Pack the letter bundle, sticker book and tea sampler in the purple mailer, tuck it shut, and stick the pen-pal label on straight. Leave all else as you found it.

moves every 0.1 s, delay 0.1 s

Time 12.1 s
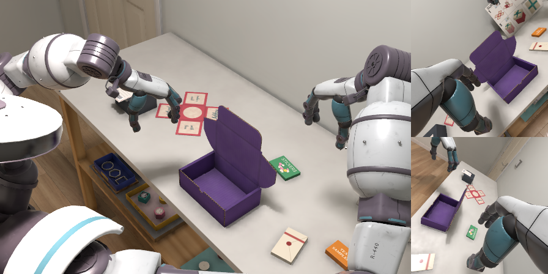C540 R572676465500600500452500587081t522508654i530609655m506611654e565683355 L468698497499600504408501462081t522490653i530389655m506389654e352690541

Ri500501500 L549515460500518499500e552511495
L549516461500518499500t500502500
L549516462501518499500
L548518463501517499500
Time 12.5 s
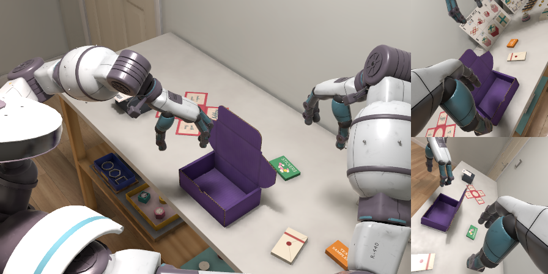C540 R572676465500600500452500588084t521506654i530611655m506610654e565682355 L488704482500600505401501486086t521495653i530389655m506389654e373692539

L548520463500517499500
L548523464500516499500e546512484
L548524465501516499500
L548526467501516499500
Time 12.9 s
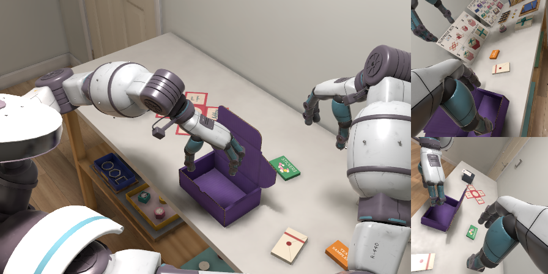C540 R572676465500600500452500588084t521506654i530610655m506610654e565682355 L507713468501600506400501508086t522495653i530389655m506389654e393697534

L548528468500516499500
L547531469500515499500
L547532469500515499500e538514476
L546534471501514499500
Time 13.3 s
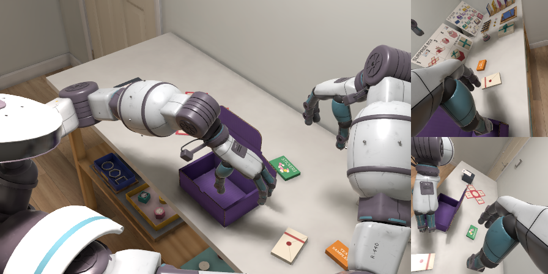C540 R572676465500600500452500588084t521506654i530610655m506610654e565683355 L526724455502600507405500530086t522495653i530389655m506389654e410703526

L546536473501514499500
L545538474500514499500e533503476
L544538475500513499500e532478481
L539534479500511499500e529466484
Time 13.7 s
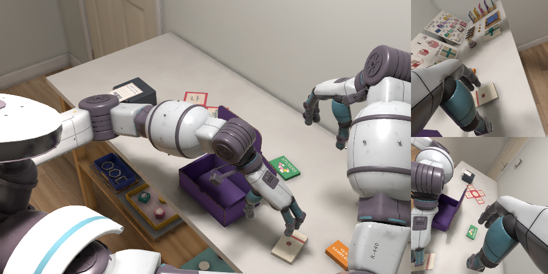C540 R572676465500600500452500588084t521506654i530610655m506610654e565682355 L544739444503600507412499548086t522495653i530389655m506389654e425707515

L532528483500509499500e524480483
L519517490500506499500e514496488
Le504502496
hold
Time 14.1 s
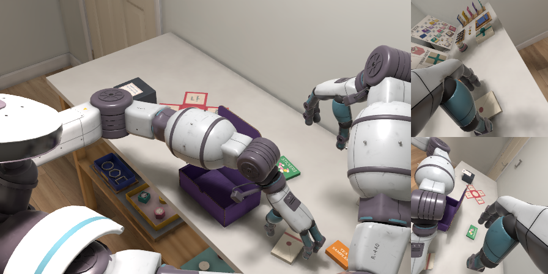C540 R572676465500600500452500588084t521506654i530610655m506610654e565682355 L555748438504600508418499557086t522495653i530389655m506389654e435698509

hold
hold
L500510503t500497500i500502500m500503500
L499519505500499500500t500493500i500505500m500507500
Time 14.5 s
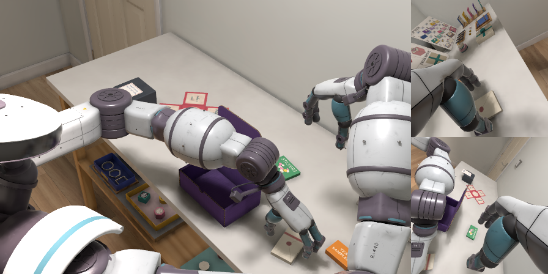C540 R572676465500600500452500587084t521506654i530610655m506610654e565683355 L555748438505600507418500557086t522495653i530389655m506389654e435698509

L498522506t500490500i500509500m500510500
L499516503t500489500i500511500m500511500
L500509501t500490500i500511500m500511500
Lt500490500i500511500m500511500
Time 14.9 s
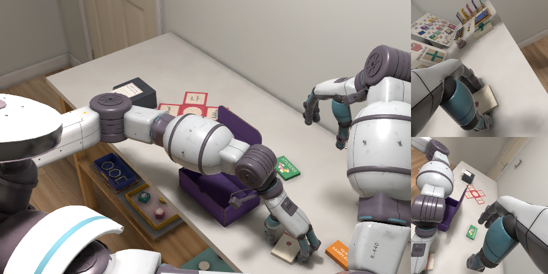C540 R572676465500600500452500588084t521506654i530610655m506610654e565683355 L555755440505600507418500557065t522484653i530397655m506400655e434702509

Lt500491500i500512500m500505500
Lt500502500i501500500m500501500
Lt500496499i500499499m500502499
Lt500491498i500502499m500505498
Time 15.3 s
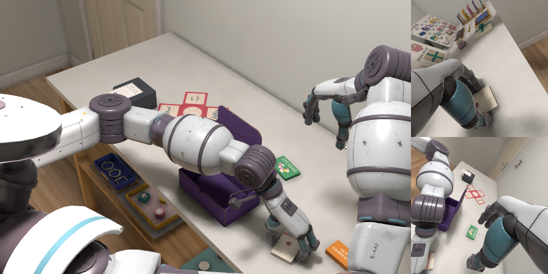C540 R572676465500600500452500588084t521506654i530610655m506610654e565683355 L555755440506600507418501557058t522482654i529402655m506404655e434703509

Lt501487498i500505499m500506498
Li500506500
Lt500487499i500509500m500509499
L499502501
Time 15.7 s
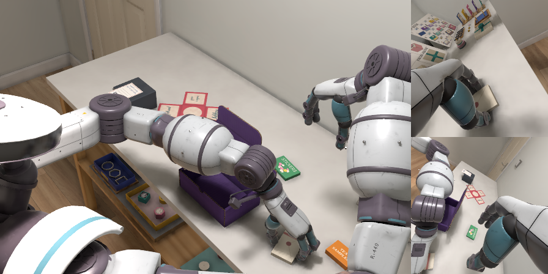C540 R572676465500600500452500588084t521506654i530610655m506610654e565683355 L555755440506600507418501557056t522479653i529402654m506404654e434703509

L498491502m501510498e500491502
L496478502e499483504
L485465505500501500500e490479512
L470461508501503500500e480471521
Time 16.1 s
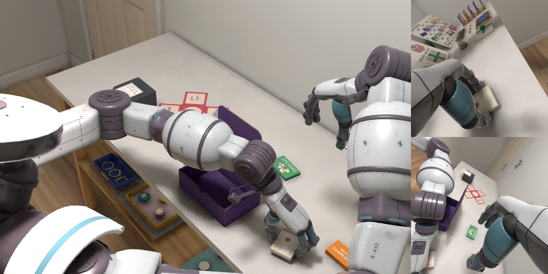C540 R572676465500600500452500588084t521506654i530610655m506610654e565683355 L554751440505600507417500556055t522480653i529404655m506405655e433700510

L459462513501504500500e471470527
L456463515501504500500e467474527
L455466519500504501500e464482526
L454470522500504501500e460486526
